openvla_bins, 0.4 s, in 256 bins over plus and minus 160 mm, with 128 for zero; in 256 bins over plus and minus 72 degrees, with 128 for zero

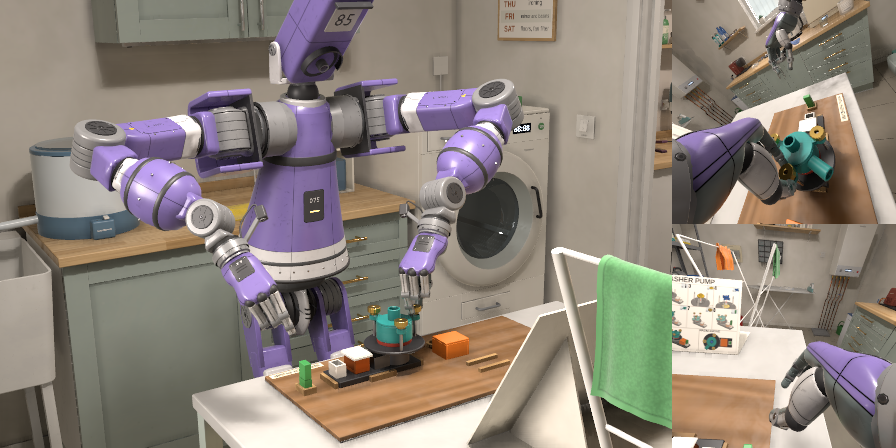R -83 168 1406, 48 81 33, 26 22 -94, 20, tips 15 23 125, 15 71 126, 7 43 74, -10 41 65. L 151 156 1595, 3 97 24, 48 -23 85, 10, tips 15 -29 124, 15 -64 126, 7 -44 63, -10 -42 56. Base. Camera 665, -3 -97 -24

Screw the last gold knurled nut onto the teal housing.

128 128 128 128 128 128 51 128 128 128 128 128 128 128 128 128 128 128 128 128 128 126 128 161 137 0 128 128 128 128 128 128 128 128 128 128 128 128 128 128 128
